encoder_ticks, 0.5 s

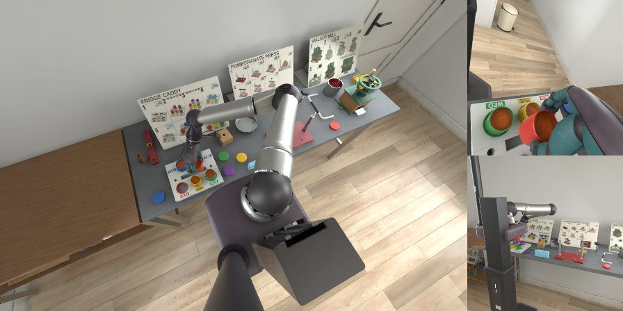R joints 39 93 73 107 -60 64 -81, 359 163 138, 0 0 -100, -73 69 0, 46, tips 15 15 124, 24 75 126, 6 76 126, -10 43 56, -22 41 51. Torso joints 881. Base. Camera -1 129 905, 39 -17 -90, -40 -92 0
2491,3107,2879,3263,1365,2779,1125,46,15,15,124,24,75,126,6,76,126,-10,43,56,-22,41,51,881,0,0,2048

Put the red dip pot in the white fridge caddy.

2216,3161,2892,3151,1346,2831,1064,31,16,31,122,23,67,124,6,67,123,-11,42,56,-21,41,51,881,0,0,2048
